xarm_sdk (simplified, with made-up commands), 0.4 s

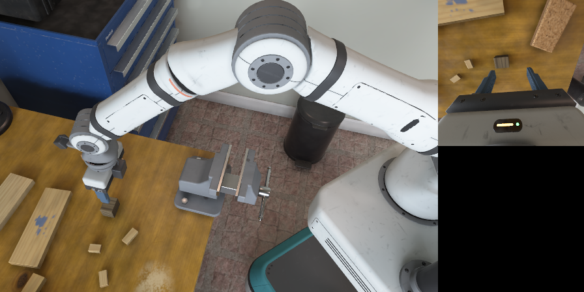R 466 548 98, 7 4 -100, 74 -67 2, 68. Camera 10 557 823, 48 -34 -81, -52 -85 5
arm.set_servo_cartesian([466.3, 548.1, 98.2, 178.6, -4.3, 48.0])
arm.set_gripper_position(528)

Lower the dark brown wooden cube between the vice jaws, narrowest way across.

arm.set_servo_cartesian([459.7, 576.9, 88.1, 180.2, -0.5, 47.3])
